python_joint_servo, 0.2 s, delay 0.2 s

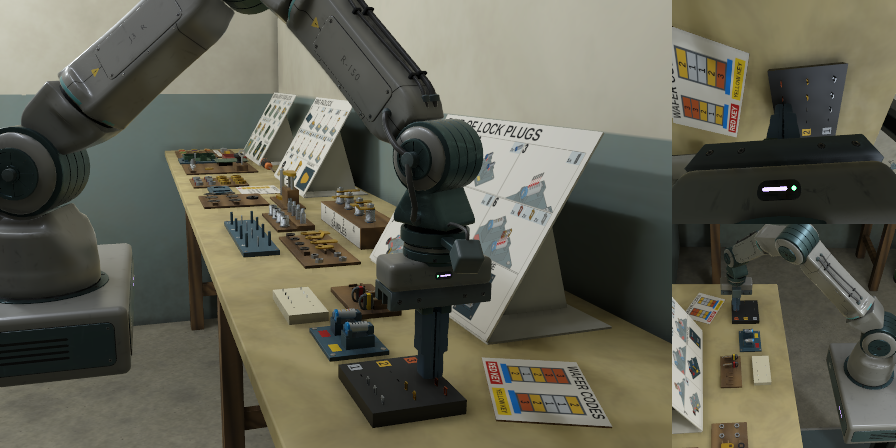R joints 18 44 -30 96 29 48 29, 483 -340 32, 0 1 -100, -100 -1 0, 0. Torso joints 503. Camera 205 -948 331, 27 94 -22, 96 -27 0
arm.servo_j([0.308, 0.763, -0.532, 1.679, 0.502, 0.842, 0.501])
arm.gripper.move(0.000)
torso.move(0.503)

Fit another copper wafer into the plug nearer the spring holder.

arm.servo_j([0.254, 0.688, -0.561, 1.721, 0.468, 0.872, 0.541])
